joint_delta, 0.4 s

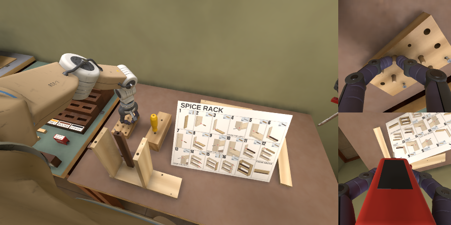R joints 142 7 -122 80 -69 41 76, 463 -150 506, 24 1 -97, 10 99 4, 34, tips 0 -27 145, 0 24 146. L joints 71 35 -116 42 -52 7 80, 436 489 48, 2 13 -99, -90 43 4, 3, tips 0 10 146, 0 -10 147. Torso joints 626. Base. Camera 85 43 713, 57 35 -74, 52 -86 0

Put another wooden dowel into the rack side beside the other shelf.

R501499500499499502499485t500539481i500448464 L509508503516492493502497t500494497i500510496 B500500500
